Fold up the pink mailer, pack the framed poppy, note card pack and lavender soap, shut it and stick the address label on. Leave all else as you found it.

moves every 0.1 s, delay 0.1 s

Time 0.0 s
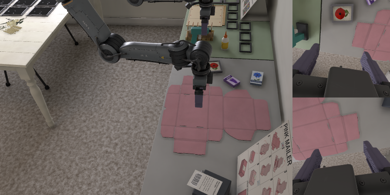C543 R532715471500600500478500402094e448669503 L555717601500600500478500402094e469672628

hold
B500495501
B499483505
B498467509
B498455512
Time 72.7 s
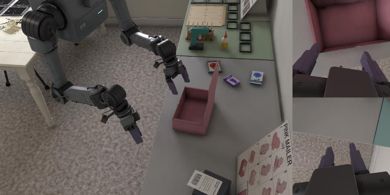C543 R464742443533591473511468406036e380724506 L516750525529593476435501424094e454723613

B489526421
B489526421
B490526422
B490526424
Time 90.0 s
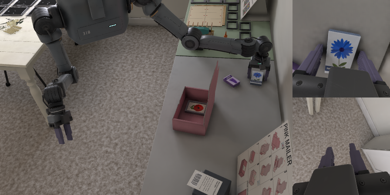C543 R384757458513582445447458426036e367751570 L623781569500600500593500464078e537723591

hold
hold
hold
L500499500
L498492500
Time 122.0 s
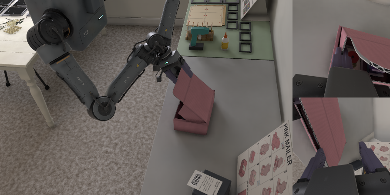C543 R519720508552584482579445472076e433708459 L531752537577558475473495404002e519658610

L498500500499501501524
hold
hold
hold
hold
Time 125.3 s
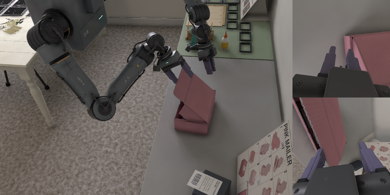C543 R519721508552583482578444472076e433708459 L558746543519593468441484421026e517644628

L508514441506531498500e503506425
L504517440505531497500e495511423
R500501499 L503519441504529496500e486515422
L498524446503523497500e477525429
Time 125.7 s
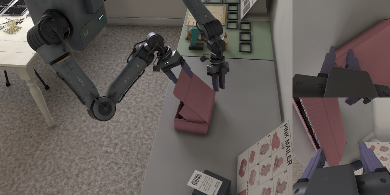C543 R519721508552583482578444472076e433708459 L562753517505595470411491456026e520646594

L492529454502515498500e472536439
L487529467501507499500e473533457
L486525479
L491515491
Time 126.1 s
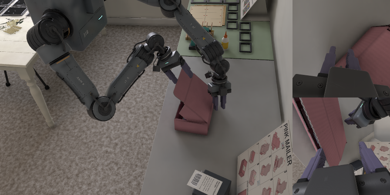C543 R519721508552583482578444472076e433708459 L558764498501596472403494475026e510659566

R500501500499500499500 L494507498500500499500
R502503501498498495500
R503506501497497491500
R503507500496498490500
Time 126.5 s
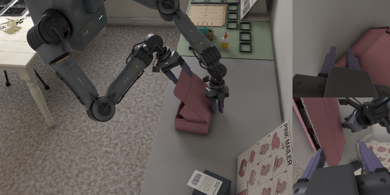C543 R519721509557580482576440474076e433708457 L557767497503596472403495475025e508662564

R503508499496499490500
R504511498497500492500
R504513497498500494500
R504516497
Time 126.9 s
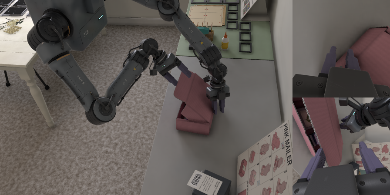C543 R518723509565573479570432478076e435701448 L558767497503596472403496474024e508662564

R503519498500500499500
R501520499502499504500
R499521500503499509500
R498521501504500511500
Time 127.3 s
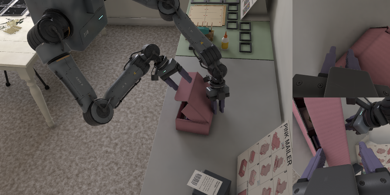C543 R519731509561576481573436477076e432704450 L557767497503596472403496475025e508662564

R497519501504500511500
R498512500503500507500
R499505500
hold
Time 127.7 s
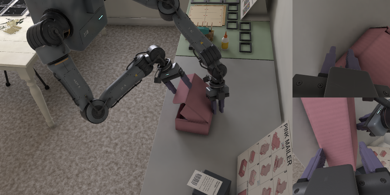C543 R518738509550585484581448474076e424714462 L557767497503596472403495475025e508662564

hold
R501504500498500495500
R501510500498500493500
R505516497500500500500
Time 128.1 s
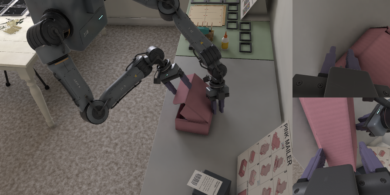C543 R518739510554583483579444475076e425713460 L557767497503596472403495475025e508662564

R511521496503500510500
R516525495507500518500
R516527494509500523500
R512527495508500523500
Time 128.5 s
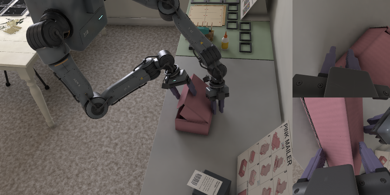C543 R523748508536592489588462472076e423717473 L557767497503596472403495475025e508662564

R508523497507500518500
R503517499504500511500
R500511500
R498509500
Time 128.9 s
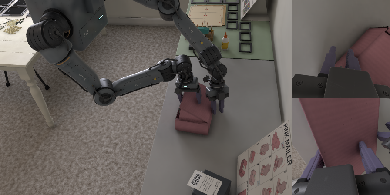C543 R526756507514599496594486470077e431715490 L557767497502596472403495475025e508662564

R497510500
R496510501500500499500
R496509501
R496508501501500502500
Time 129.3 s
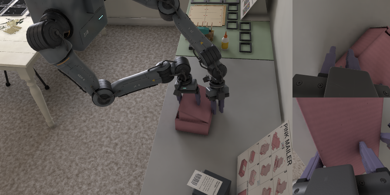C543 R525759507516599496594483470077e429716489 L557767497502596472403495475025e508662564

R496506501501500505500
hold
R497504500
hold
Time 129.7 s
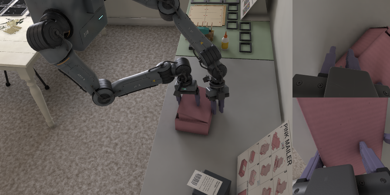C543 R525760507513599496594486470078e430716490 L557767497502596472403495475026e508662564

hold
R499500500500500500500
hold
hold
hold
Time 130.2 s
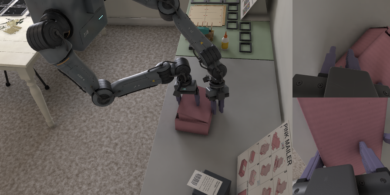C543 R525760507514599496594485471077e429716490 L557767497502596472403495475025e508662564

R499500500500500500500
hold
hold
hold
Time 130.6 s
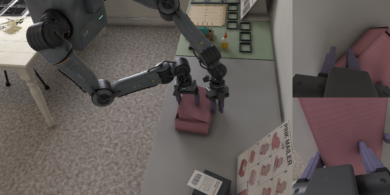C543 R524760507514599496594485471077e429716490 L557767497502596472403495475026e508662564

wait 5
R500500500500500500517
hold
hold
R500501500
hold
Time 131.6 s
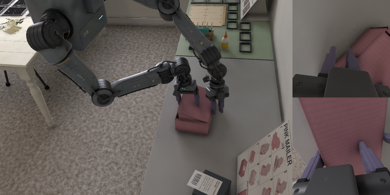C543 R524759507514599496594485470078e429716490 L557767497502596472403495475025e508662564

hold
hold
hold
R498499501500500501500
R494497501501500503500
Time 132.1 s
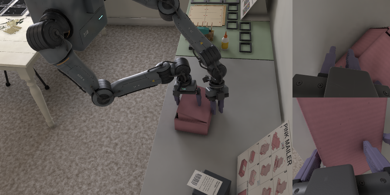C543 R524760507514599496594486470094e429716490 L556767497502596472403495475026e508662564

R491496502501500503500
R490497503501500502500
R490501503
R493509503
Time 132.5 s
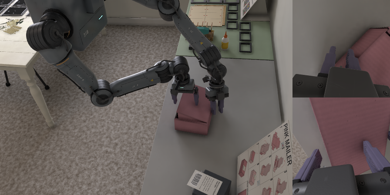C543 R521758508511599497595489470094e428716490 L556767497502596472403495475026e508662564

R496514502
R497515501
R498514501
R499512500
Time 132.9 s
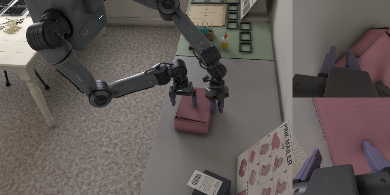C543 R519763509511599497595489470094e426717490 L556767497502596472403495475026e508662564

R499508500
hold
R499504500500500501500
hold
hold
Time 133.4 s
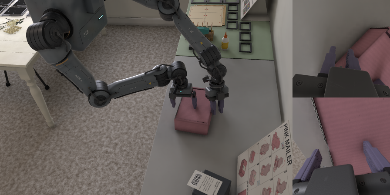C543 R519765509511599497595488470094e425718490 L556767497502596472403495475026e508662564

R498494500500501501460 L502496500500500500474
R497484497500502499460 L504492499
R496474486500505491460 L507485500
R493470473500508482500 L507481502
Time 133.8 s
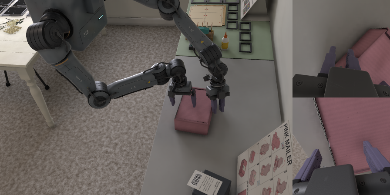C543 R519760507514599496594486468094e425718489 L558765497502596472403495475026e508661564

R489473459499513472460 L505478506
R488478448499516465460 L503477509
R487481442498515465463e432502461 L501477512500502500500
R488485440496513469500e441495468 L499480515501504499500
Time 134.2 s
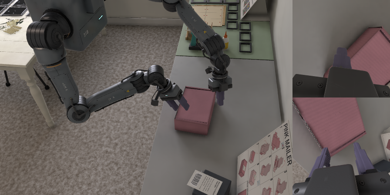C543 R514749488554584490570449450054e404722474 L560755500502596472403495475000e513654569

R490492439492510478500e456492473 L496486518502506497500
R492498437489506487500 L492492520503509495500
R493503437488503493500 L489497522503511495500
R493506437487502497500 L488498523503512495500
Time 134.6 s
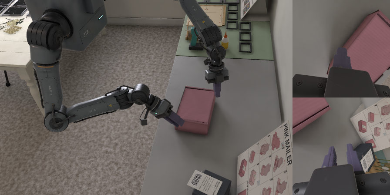C543 R511746460573563474546426451026e384720461 L557749508505597475401501486000e518645580

R493506437487503498500 L487498524504513494500
R494506437487503498500 L488498524504513494500
R494506440487502499500 L488498522504512494500
R494505445488502499500 L489499521503511495500e503494518
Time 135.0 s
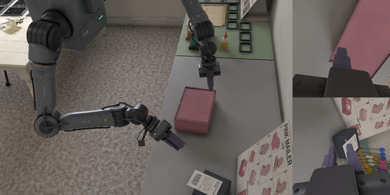C543 R510749432574553460541416465026e380714450 L551748519509597479401511506000e520639589

R496504458491501499500 L492499515502508496500
R497503473495501499500 L495500511502505497500
R498501487 L497500505501503499500
R499501497499500500500
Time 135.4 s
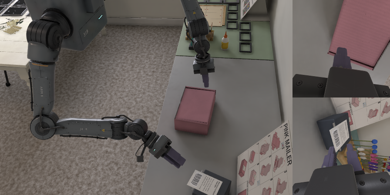C543 R509750416575547453539412474026e379711444 L547748525513597482403516517000e521637595

hold
hold
R503507499496500494500
R506515496491500486500
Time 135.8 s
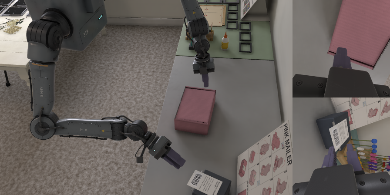C543 R509750415575545452538411475026e379710444 L547748524512597481403516518000e521636596

R510521494487501481500
R513524491484501478500
R515520490486500481500
R517513489490500487500
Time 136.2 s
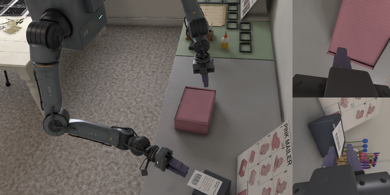C543 R514760412584512446510401493026e387716453 L547748525512598482403516518000e521636595

R516507489494500493500
R512503493498500497500
R506501495
hold
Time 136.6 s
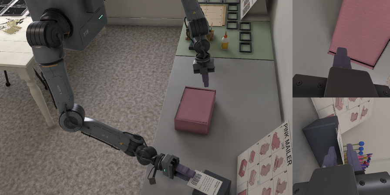C543 R520763409584499446499400500026e401718458 L547748524512597481403516518000e521636595

hold
hold
R500500500500500500474
R500500500
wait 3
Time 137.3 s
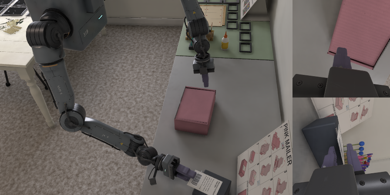C543 R520763408584499446499400500025e402718458 L547748525512598481403516518000e521636595

hold
R500499500
R500494500
R500487501
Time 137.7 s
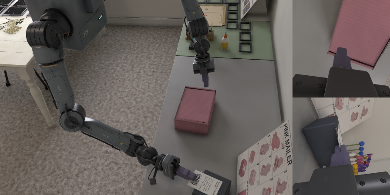C543 R520763408584500446499400500000e402718458 L547748525512598481403516518000e521636596

R499477504
R497470510500499500500
R495472523500497500500
R495479539500496500500
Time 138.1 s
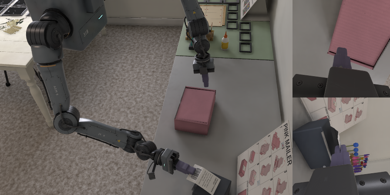C543 R520753410584500446500400500000e395717455 L547748525512597481403516518000e521636596

R497489553500494500500
R499496560500493500500
R500499563500493500500
R500500564500493500500
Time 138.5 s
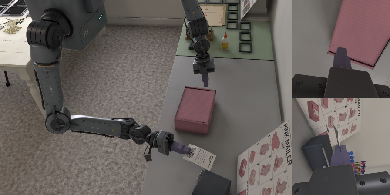C543 R517747432589501454501400500000e386718457 L547748525512598481403515518000e521636596

R500501564500492500500
R500500563500492500500
R502501563500493500500
R506502563500495500500
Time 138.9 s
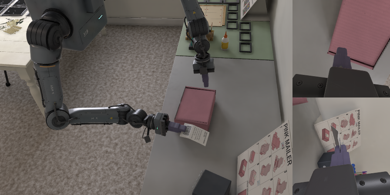C543 R516747460593501464501400500000e383720465 L547748524512598481403515518000e521636595

R510504562501497501500
R514506561
R515506558
R515506553500500501500
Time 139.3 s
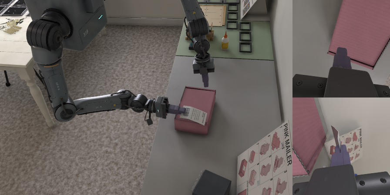C543 R519749492595502469502400499000e390724485 L547748524512598482403516518000e521636595

R511505539
R507502524
R503501511
hold
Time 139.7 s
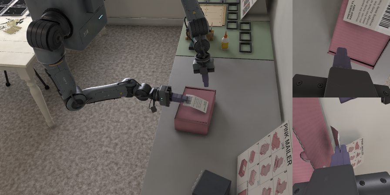C543 R523751507595503469503400499000e395723494 L547748525512598482403516518000e521636595

hold
hold
hold
R500503500501499501500 L498501492501500500500
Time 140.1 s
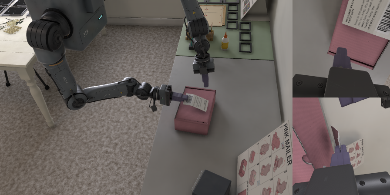C543 R523751507595503469503400499000e395723495 L547748524512598481403516518000e521636595

R499506500501499503500 L496503482503500501500
R499510499501500504500 L492506469505500502500
R499512500502500505500 L490509462506500503500
R499511500502500505500 L489514463504500502500
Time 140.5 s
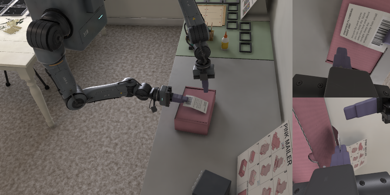C543 R523754508595508470508400497000e395723495 L545750514510599487403512519000e519639585

R498510500501500504500 L490520468503500501500e482518459
R498508501 L492525479
R499505501501500501500 L495524487
L498518495
